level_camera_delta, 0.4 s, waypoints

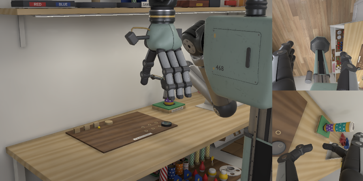R 167 463 1755, 0 69 72, 22 -70 67, 24, tips 0 -22 128, 23 99 132, 0 20 131, -23 95 136. L 59 185 767, 0 100 0, -50 0 87, 126, tips 0 76 145, 23 -74 147, 0 -74 147, -23 -74 147. Base. Camera 634, 0 25 97, 100 0 0

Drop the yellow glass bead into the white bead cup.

R477524432503461462501t500499500i500504496m500500500r500504496 L500500500 B500500500
